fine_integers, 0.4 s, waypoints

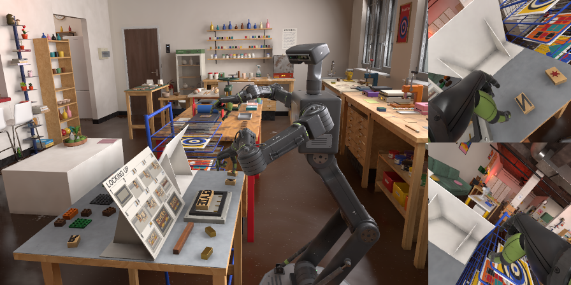R 471 -228 318, 50 7 -86, 86 5 50, 37, tips 15 11 124, 15 82 126, 6 44 74, -10 40 66, -22 40 59. L 421 -5 88, 4 -12 -99, -96 28 -7, 43, tips 15 -8 124, 15 -86 126, 7 -44 74, -10 -40 66, -21 -39 59. Base. Camera 333 1561 657, 9 -96 -26, -100 -8 -2
47129,-22778,31805,18725,20112,5771,3664,1484,1139,12443,1470,8234,12555,639,4371,7390,-1006,4002,6616,-2162,3955,5922,42148,-524,8831,18554,-24721,1869,4251,1457,-757,12433,1455,-8636,12579,656,-4380,7416,-998,-4029,6628,-2100,-3898,5940,0,0,0

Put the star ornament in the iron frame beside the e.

47126,-22811,31831,18711,20106,5785,3684,1484,1187,12441,1505,8307,12554,641,4372,7400,-1011,4001,6624,-2095,3968,5871,38418,-15673,6624,15265,-23701,3299,4236,1468,-724,12433,1457,-8656,12579,657,-4381,7426,-1002,-4037,6625,-2073,-3888,5943,0,-4,3
